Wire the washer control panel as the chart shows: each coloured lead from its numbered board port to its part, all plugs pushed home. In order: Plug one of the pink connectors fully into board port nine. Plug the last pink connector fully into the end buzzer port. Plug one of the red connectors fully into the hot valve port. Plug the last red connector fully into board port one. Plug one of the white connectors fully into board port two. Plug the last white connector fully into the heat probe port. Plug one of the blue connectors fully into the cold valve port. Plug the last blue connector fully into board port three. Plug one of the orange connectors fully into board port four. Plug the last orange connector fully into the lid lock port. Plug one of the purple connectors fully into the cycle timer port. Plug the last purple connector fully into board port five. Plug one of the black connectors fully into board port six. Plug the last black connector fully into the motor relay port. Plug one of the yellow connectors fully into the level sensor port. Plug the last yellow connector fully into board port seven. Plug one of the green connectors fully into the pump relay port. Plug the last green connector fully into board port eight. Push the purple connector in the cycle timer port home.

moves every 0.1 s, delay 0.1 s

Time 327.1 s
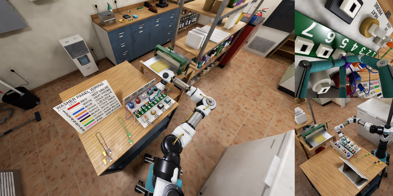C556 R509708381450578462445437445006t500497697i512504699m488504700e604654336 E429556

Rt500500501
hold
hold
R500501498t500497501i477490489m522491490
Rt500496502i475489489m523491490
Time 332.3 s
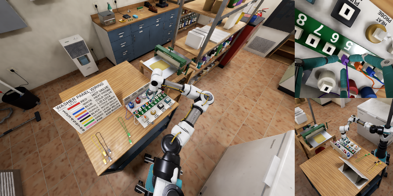C556 R509704381491599492426488434027t500480699i517510700m482510699e597644342 E429556

R500498498503500497500
hold
hold
hold
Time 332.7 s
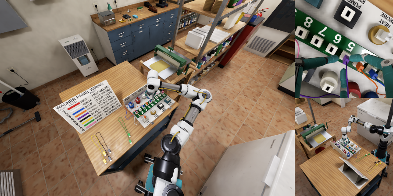C556 R509703381499600499425498433027t500480699i517510700m482510699e594643344 E429556

Ri496498501m504498501
hold
Ri495497500m505498500
R501498499i494496499m506497499
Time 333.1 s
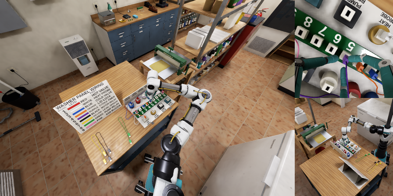C556 R509703381499600499425498433022t500480699i514508700m486508700e594643344 E429556

Ri494496499m506497499
hold
Ri498499500
Rm501499500
hold
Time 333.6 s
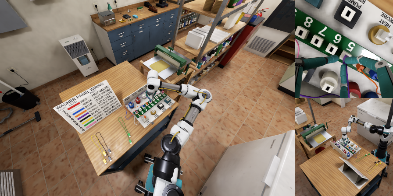C556 R509703381499600499425498433012t500480699i508504700m492504699e594643344 E429556

hold
R500500498
R500501497
R501503497
R501505498
R501507499
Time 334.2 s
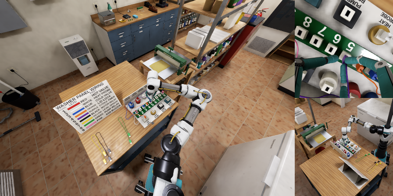C556 R509704380499600499425498433012t500480699i508504700m492504699e594643344 E429556

R501509500
R501512500m499501501
R501515501i501502502m498503502
R501513501i502503502m499503502
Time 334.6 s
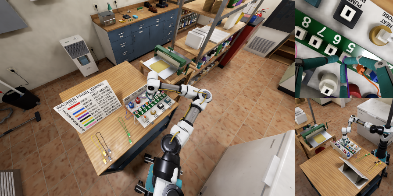C556 R509706381498600499425498433010t500480699i506503698m494503698e594643344 E429556

Ri501503502m499504502
R501507500
R501502499i500503502m500504502
R500501499
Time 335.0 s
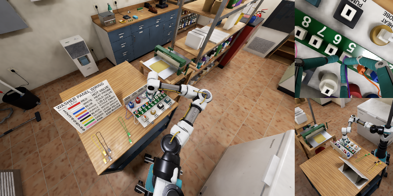C556 R509706382498600499425498434010t500480699i506504698m494503698e594643345 E429556

R500501498
R500501498i502500502m497500502
Ri502499502m496500502
Ri503499502m495500502
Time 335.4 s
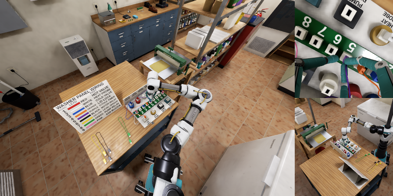C556 R509706381499600499425498433010t500480699i506504699m494504699e594643344 E429556

Ri504500502m494500502
R501496499i513508500m488508500
R501486499t500494500i521512500m480513500
R497472494500501500500t500491500i524515500m477515500e495504505
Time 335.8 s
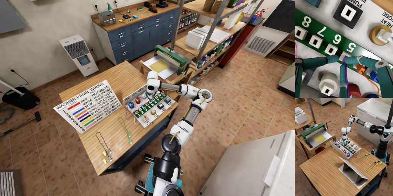C556 R510706381499600499425498433020t500480699i513507699m487507699e594643344 E429556

R489457484499503501500t500493500i511506500m490506500e489503509
R478449471498506502500i500501500m500500501e485496511
R467449458496510503500i495497500m505497500e481486512
R458458447493516503500e475485515
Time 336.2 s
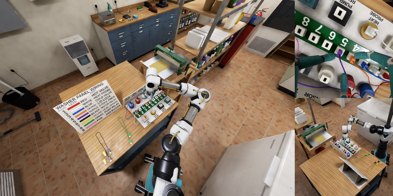C556 R505693376497600498423497436047t500472699i527516699m473516700e592643345 E429556

R452471439489522503500e470494519
R448485436485527502500e466504522
R446496435481530500500e462512524
R446502434479532496500e454517526
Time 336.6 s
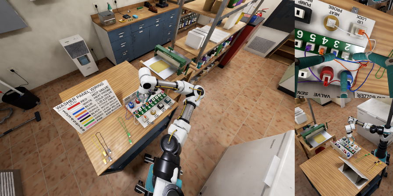C556 R490684357493599488410489457044t500472699i524514699m475514699e583640351 E429556

R445504434479533492500
R444505434479532486500
R443506434480531482500
R443506434481530477500e410538521
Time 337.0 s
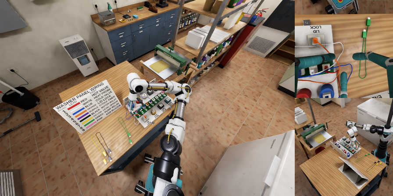C556 R473686335495595469401492493044t500472699i524514699m475514699e566647360 E429556

R442506434483529473500e405535513
R442506433487528469500
R441506432491526465500
R441507432495524462500e391519484
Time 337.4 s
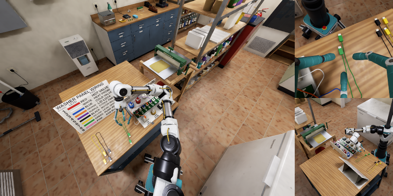C556 R456688313510587452405523523044t500472699i524514699m475514699e535659365 E429556

R441506432499522459500e395505476
R444510434503520460500e404494470
R447517437507517462500e411491464
R455528445508513470500e428491465
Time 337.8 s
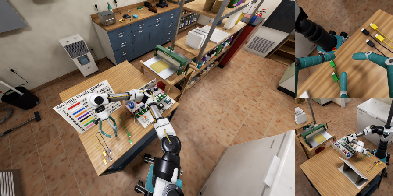C556 R439690292534577446432560542044t500472699i524514699m475514699e501663359 E429556

R465539457507509479500e447500470
R475546468505505489500e467509478
R483550477e480518485
R487549482501501499500e488521489
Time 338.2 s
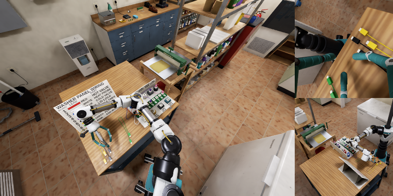C556 R429702279547571447453571552044t500472699i524514699m475514699e482661349 E429556

R490544486
R493533490
hold
R499508497
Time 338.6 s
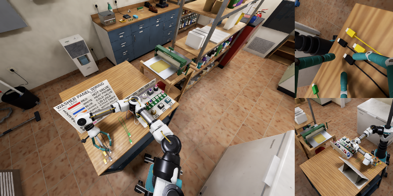C556 R426715275547571447453571553044t500472699i524514699m475514699e478667346 E429556

hold
hold
hold
R499505500500501500500t500503500i498499500m502499500
R499510501t500505500i496498500m504498500
